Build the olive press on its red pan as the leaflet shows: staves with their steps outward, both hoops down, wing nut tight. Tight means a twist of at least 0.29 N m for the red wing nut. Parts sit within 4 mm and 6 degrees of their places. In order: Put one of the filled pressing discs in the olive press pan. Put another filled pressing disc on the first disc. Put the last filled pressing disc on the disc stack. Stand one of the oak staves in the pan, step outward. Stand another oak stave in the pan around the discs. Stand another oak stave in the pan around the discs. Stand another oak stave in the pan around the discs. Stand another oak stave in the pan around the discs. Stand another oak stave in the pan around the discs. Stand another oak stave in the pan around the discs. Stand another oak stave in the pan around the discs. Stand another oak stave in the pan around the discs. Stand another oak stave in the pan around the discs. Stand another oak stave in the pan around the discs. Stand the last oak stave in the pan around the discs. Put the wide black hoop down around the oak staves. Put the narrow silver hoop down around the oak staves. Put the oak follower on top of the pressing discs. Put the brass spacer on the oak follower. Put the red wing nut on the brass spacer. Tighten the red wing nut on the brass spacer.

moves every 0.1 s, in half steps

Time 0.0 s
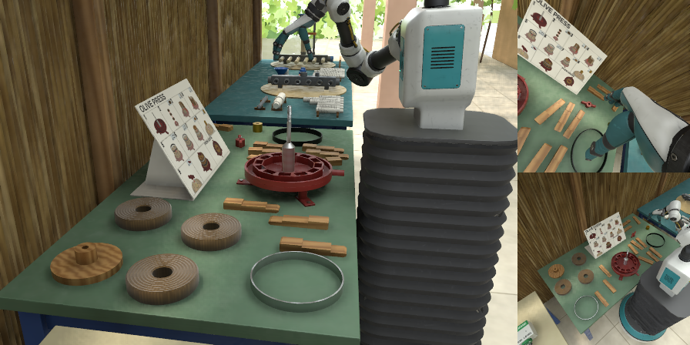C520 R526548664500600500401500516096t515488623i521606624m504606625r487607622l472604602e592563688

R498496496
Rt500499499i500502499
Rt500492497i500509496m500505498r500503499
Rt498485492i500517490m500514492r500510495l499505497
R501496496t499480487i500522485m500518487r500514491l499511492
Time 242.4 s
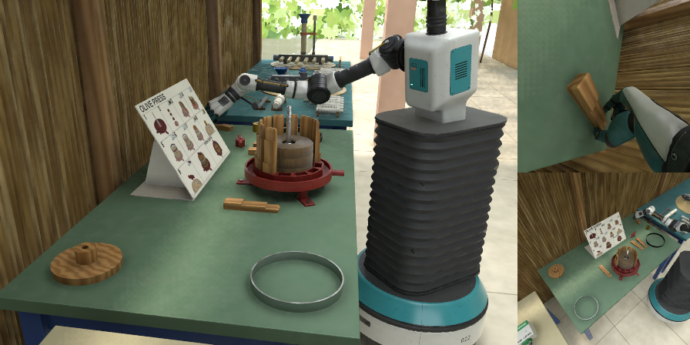C520 R445630744446579530451500413017t515524624i515569625m507544568r491541561l479540555e559590736

R504486498500500497500
R504470495498500496500
R504450485496500492500
R506436477493500489500
R509432468493500489500
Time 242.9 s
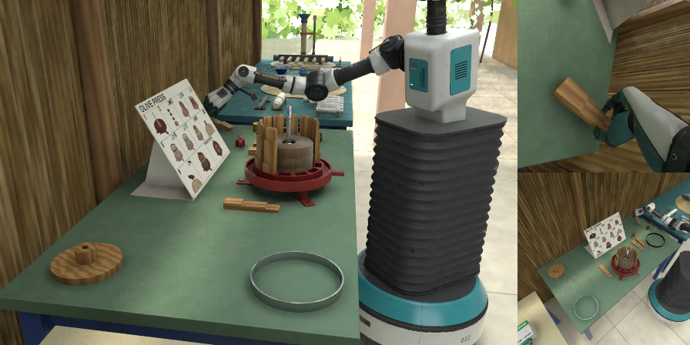C520 R445621741451583527452500412017t515524624i515569625m507544568r491541561l479540555e557587735

R512436461493500489500
R517442452493500489500
R521446447495500491500
R525454445496500492500
R530458442496500492500
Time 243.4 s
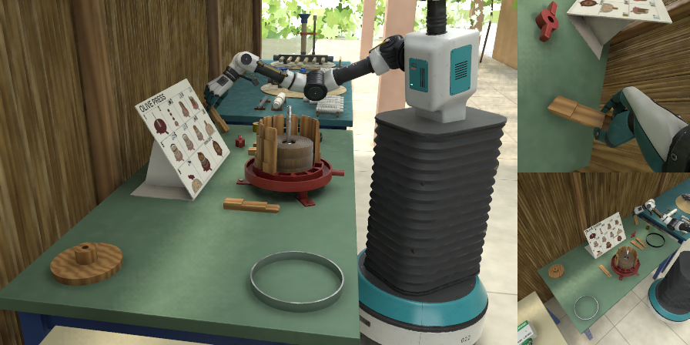C520 R450608728458588523452500413017t515524624i515569625m507544568r491541561l479540555e555586733

R538466443496500492500
R545472446497500495500
R545480452
R541484464500500500500
R528490476504500508500
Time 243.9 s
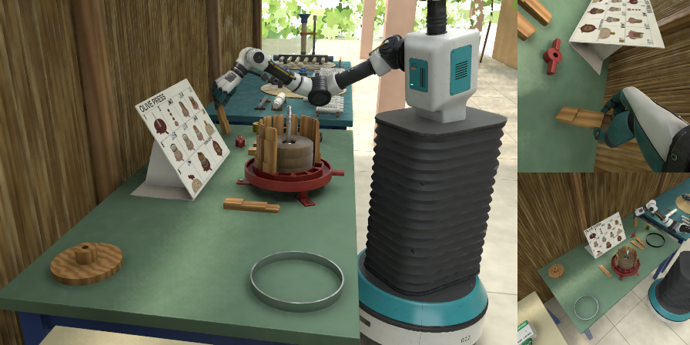C520 R459603717460589522451500413017t515524624i515569625m507544568r491541561l479540555e559592734

R516496487509500518500
R509498495512498523500
R507496498513498522500
R504496498508500515500
R503498497504500508500
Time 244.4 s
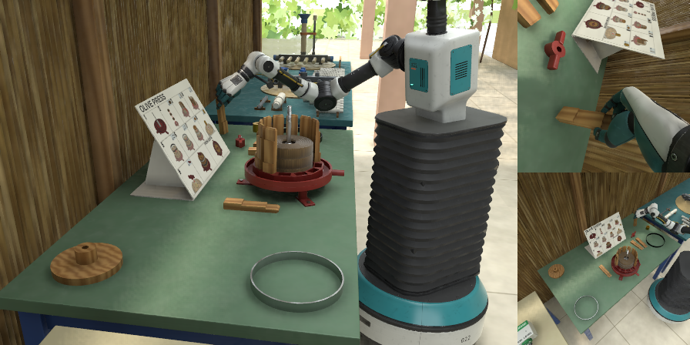C520 R460603716447579529452500412017t515524624i515569625m507544568r491541561l479540555e565598738

hold
hold
hold
R503480500t502509498i501491498m500500499
R503464500t503516496i502484496m500500498r499501498l500501499
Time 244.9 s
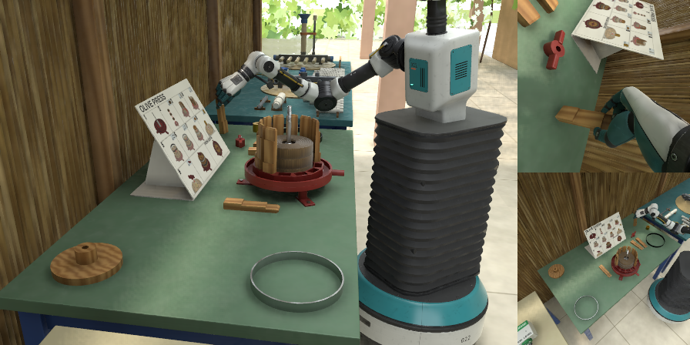C520 R460601716446579529452500412017t516525624i515569625m507544567r491541560l479540555e565598738

R503438500t502520495i502481495m500500497l500501498
R503418500m500500497r500501497
R503392500l500501498
R503374497m500501498r500501498l500501498
R503366497
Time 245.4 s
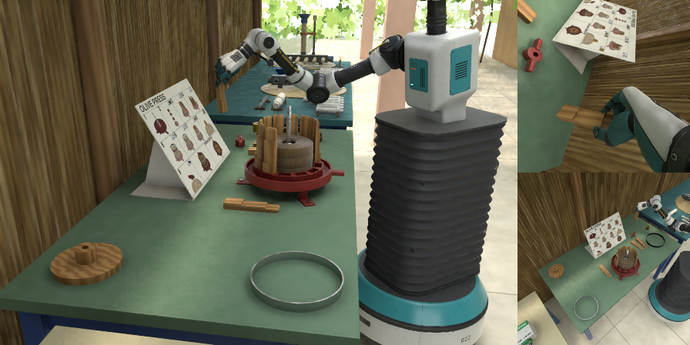C520 R460578716446579529452500412016t516526624i515569625m507545563r490542557l478542552e557589734

R503364497
R503366500
R504370498
R504386498
R504406498
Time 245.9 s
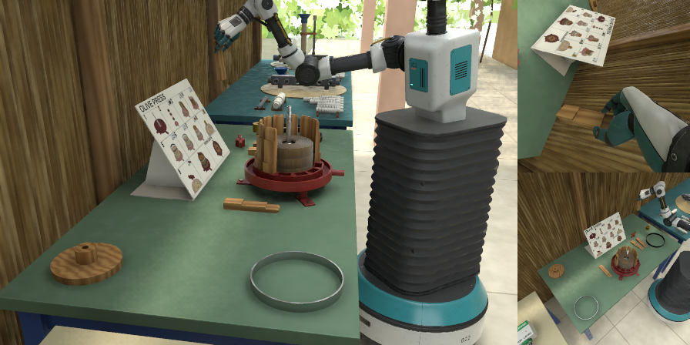C520 R460547716446579529452500412016t516526624i515569625m507545563r490543557l478542551e545569720

R503434500
R503456500
R503478500t499519495i503481495r500501499
R504490498502500501500
hold
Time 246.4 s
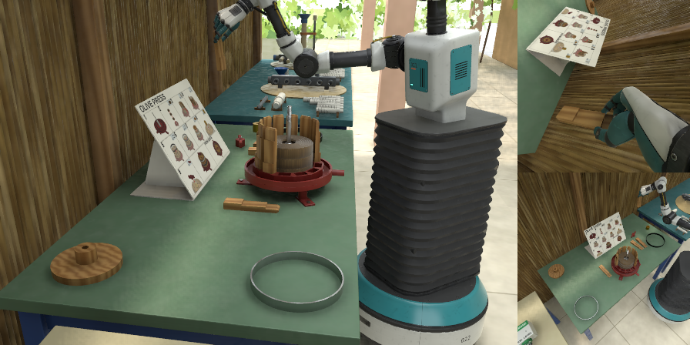C520 R460540716446579530452500412016t514526624i515569625m507545563r490543556l478542551e543561716

hold
B500500501
B499505507
B497513519
B495522532
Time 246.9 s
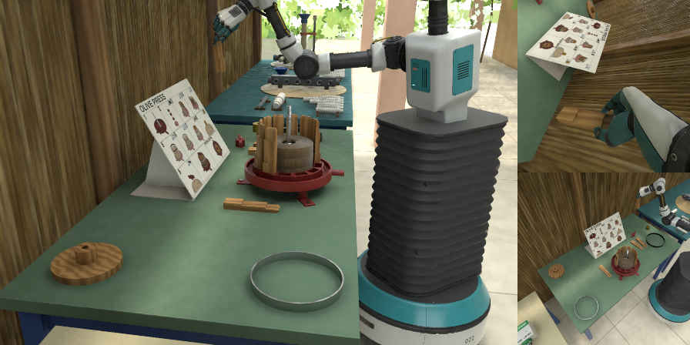C520 R460540706445579527455500410016t514526624i515569625m507545563r490543556l478542551e543561711

B493530544
B490538556
B488543564
B487547571
Rt502519495i503481494 B487548573
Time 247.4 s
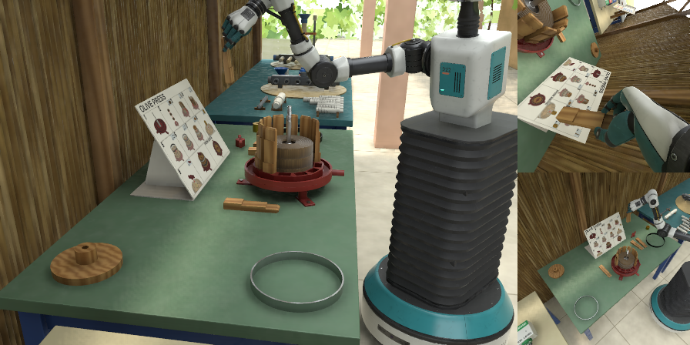C520 R474540643440579514477500403016t514526624i515569625m507545563r490543556l478542551e553561670

R502498504 B486549575
B486549574
B487546570
B489541562
B491535553
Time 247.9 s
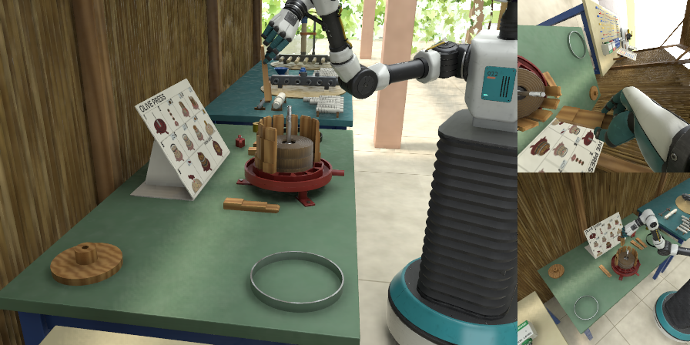C520 R506539580438579499503500400016t514525624i515568625m507545563r490543556l478542551e575561625

B493528542
B495520530
B498511516
hold
hold
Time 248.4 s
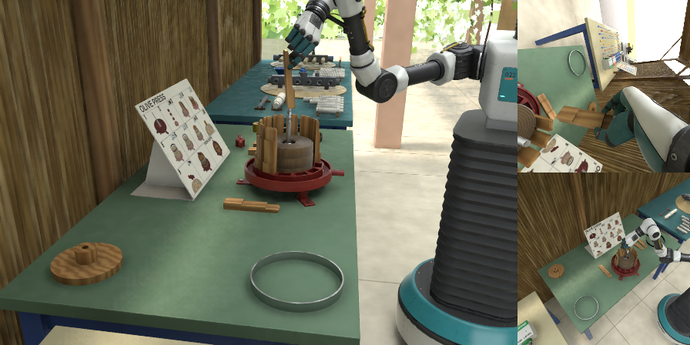C520 R517540563439579494510500401016t514525624i515568625m507545563r490543556l478542551e586561611

hold
hold
hold
hold
hold
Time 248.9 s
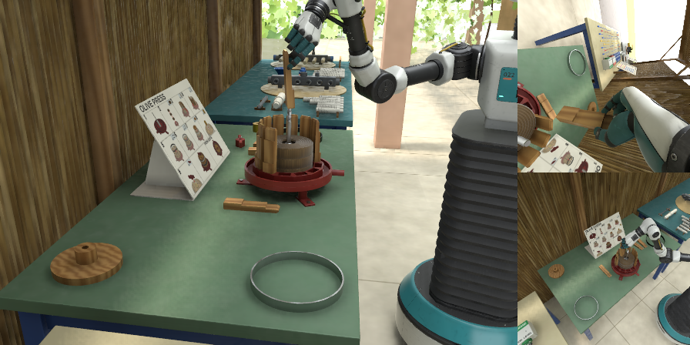C520 R518540563439579494510500401016t514525624i515568625m507545563r490543556l478542551e586561610

hold
hold
hold
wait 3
R513506500500506500500
R523518498499514502500
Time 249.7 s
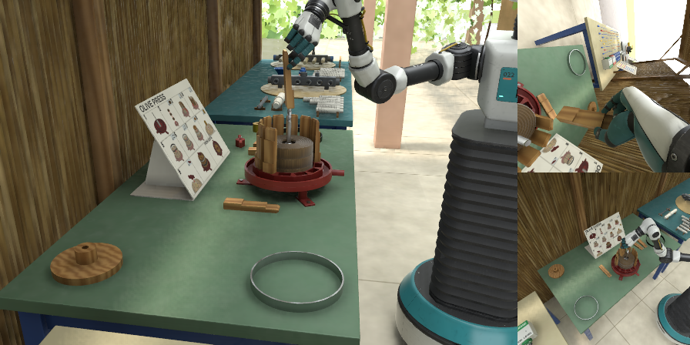C520 R518540563439579495509500400016t514525624i515568625m507545563r490543556l478542551e586562610

R535536495500524503500
R542548493499532504500
R550558493499538504500
R555566494499542504500
R556566495500544503500
